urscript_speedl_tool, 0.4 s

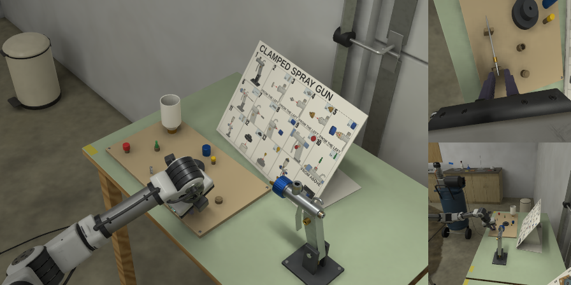R -55 1005 928, 5 90 44, 70 -34 62, 21. Base. Camera 1030, 0 65 76, 100 1 0

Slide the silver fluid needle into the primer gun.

speedl(in_tool([0.000, -0.001, -0.001, 0.00, 0.00, 0.00]), a=5)
rq_move(248)
set_base([0.000, 0.000, 0.000])
